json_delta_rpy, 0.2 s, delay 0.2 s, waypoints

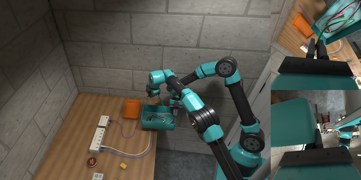R 509 -270 940, -17 62 -77, -96 -28 0, 3. L 682 -226 1113, 19 -17 -97, -77 58 -25, 11. Camera 374 652 2021, 32 -66 -68, -91 -42 -2

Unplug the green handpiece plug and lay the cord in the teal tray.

{"right": {"position": {"x": 0.1, "y": -0.1, "z": -0.2}, "rotation": {"roll": -0.1, "pitch": -0.4, "yaw": 0.0}, "grip": 0.01}, "left": {"position": {"x": 36.9, "y": 39.3, "z": -40.0}, "rotation": {"roll": 1.1, "pitch": 3.4, "yaw": 11.9}, "grip": 0.00}}
